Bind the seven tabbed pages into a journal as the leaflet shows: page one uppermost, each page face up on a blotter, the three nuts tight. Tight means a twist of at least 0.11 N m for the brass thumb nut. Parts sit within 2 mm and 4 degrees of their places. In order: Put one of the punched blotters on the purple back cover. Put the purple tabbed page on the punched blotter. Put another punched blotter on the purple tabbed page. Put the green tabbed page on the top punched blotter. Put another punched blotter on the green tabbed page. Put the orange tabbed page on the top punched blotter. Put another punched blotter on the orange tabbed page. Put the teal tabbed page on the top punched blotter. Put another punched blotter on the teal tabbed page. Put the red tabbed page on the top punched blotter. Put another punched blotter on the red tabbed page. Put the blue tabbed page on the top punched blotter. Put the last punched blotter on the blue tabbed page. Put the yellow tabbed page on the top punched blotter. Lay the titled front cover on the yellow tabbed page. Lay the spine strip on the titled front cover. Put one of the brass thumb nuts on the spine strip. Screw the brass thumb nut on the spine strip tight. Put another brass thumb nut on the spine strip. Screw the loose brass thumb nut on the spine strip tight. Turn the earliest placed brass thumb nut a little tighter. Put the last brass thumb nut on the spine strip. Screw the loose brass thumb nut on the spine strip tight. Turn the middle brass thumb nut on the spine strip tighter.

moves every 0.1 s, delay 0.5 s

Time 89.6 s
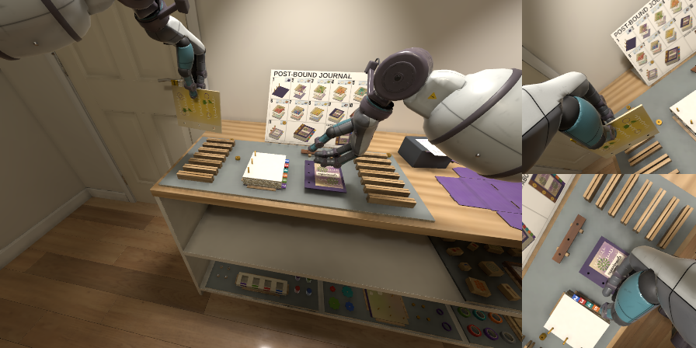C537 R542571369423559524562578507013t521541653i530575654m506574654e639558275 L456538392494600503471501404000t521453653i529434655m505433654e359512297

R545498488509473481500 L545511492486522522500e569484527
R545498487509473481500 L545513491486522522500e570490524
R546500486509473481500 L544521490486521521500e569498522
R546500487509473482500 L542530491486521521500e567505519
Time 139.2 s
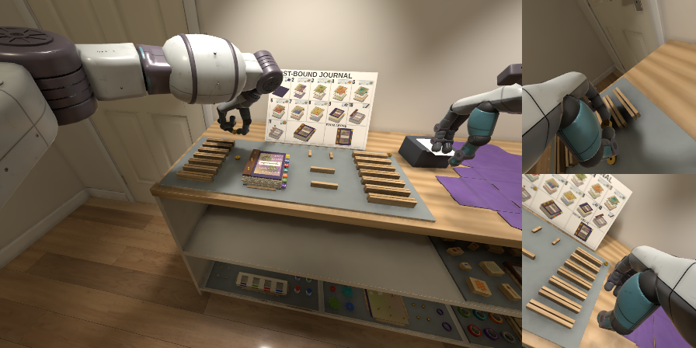C537 R611562350500600501518500598040t522528653i530588654m506588654e664523224 L476583412496600503594505467005t524461633i527427635m509444580e414516331

L513507462498495500500e508492499
L510509473498497500500e511486497
L506507484498498500500e510489498
L503505492
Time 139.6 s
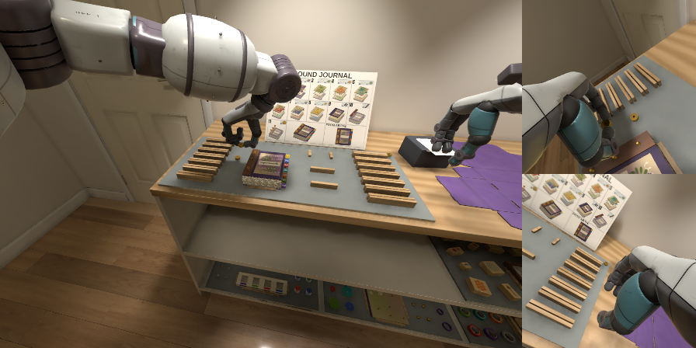C537 R611561350500600501518499598040t522528653i530588654m506588654e664523224 L484583387497600502597504478005t524461633i527427635m509444579e415502327

Li501506497
L500502500t501496499i501504499
Lt500497499m500500501
hold
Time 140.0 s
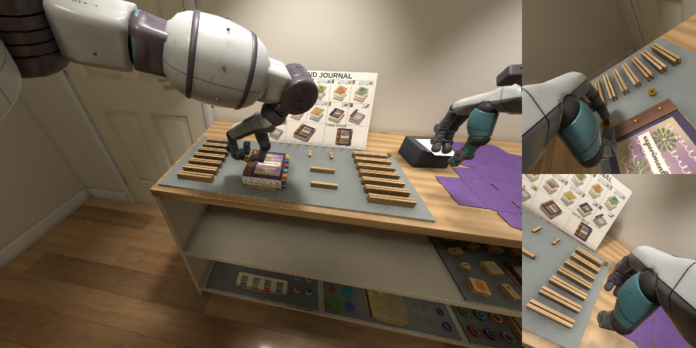C537 R611562350500600501518499598040t522528653i530588654m506588654e664523224 L490585371497600501599503485005t524461633i527427635m509444579e418498327

L500500501m500500502
L497502505
L496505508
L497506506
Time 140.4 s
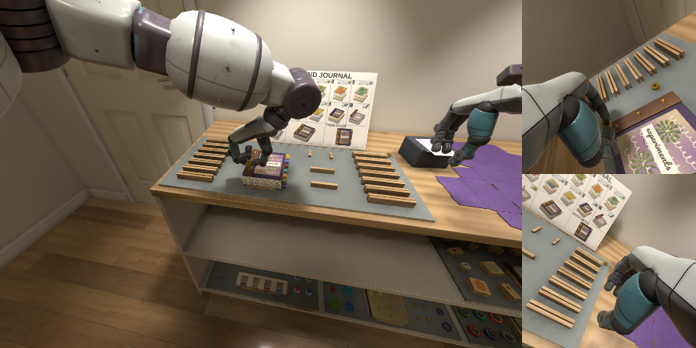C537 R611562350500600501518499598040t522528653i530588654m506588654e664523224 L490587369497600500599503486005t524461633i527427636m509444579e419497327

L499505502
L500504500
L500503500
L500503500
